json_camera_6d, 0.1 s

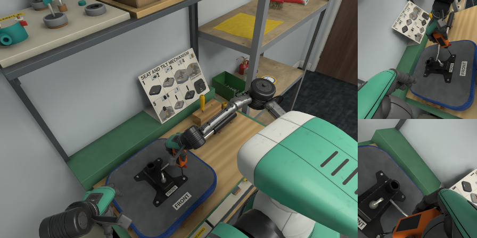R -5 150 945, 18 62 76, -77 -39 50, 35, tips 16 18 124, 21 68 125, 5 68 125, -12 69 121, -28 86 110. L -176 260 630, 7 71 70, -2 70 -71, 96, tips 15 12 123, 21 -106 124, 4 -106 125, -13 -107 122, -28 -104 102. Base. Camera 1027, -8 -72 -69
{"right": {"position": [-0.005, 0.150, 0.945], "rotation": [-0.611, 0.676, -0.411, -0.772, -0.393, 0.500], "gripper": 0.035, "thumb": [0.016, 0.018, 0.124], "index": [0.021, 0.068, 0.125], "middle": [0.005, 0.068, 0.125], "ring": [-0.012, 0.069, 0.121], "little": [-0.028, 0.086, 0.110]}, "left": {"position": [-0.176, 0.260, 0.630], "rotation": [0.997, -0.038, -0.066, -0.021, 0.702, -0.712], "gripper": 0.096, "thumb": [0.015, 0.012, 0.123], "index": [0.021, -0.106, 0.124], "middle": [0.004, -0.106, 0.125], "ring": [-0.013, -0.107, 0.122], "little": [-0.028, -0.104, 0.102]}, "base": [0.000, 0.000, 0.000]}

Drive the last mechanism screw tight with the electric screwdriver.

{"right": {"position": [-0.006, 0.148, 0.944], "rotation": [-0.612, 0.676, -0.412, -0.771, -0.394, 0.500], "gripper": 0.020, "thumb": [0.019, 0.066, 0.103], "index": [0.019, 0.043, 0.116], "middle": [0.005, 0.053, 0.119], "ring": [-0.011, 0.062, 0.119], "little": [-0.028, 0.088, 0.109]}, "left": {"position": [-0.176, 0.260, 0.629], "rotation": [0.997, -0.037, -0.066, -0.021, 0.702, -0.712], "gripper": 0.096, "thumb": [0.015, 0.012, 0.123], "index": [0.021, -0.106, 0.124], "middle": [0.004, -0.106, 0.125], "ring": [-0.013, -0.107, 0.122], "little": [-0.028, -0.104, 0.102]}, "base": [0.000, 0.000, 0.000]}
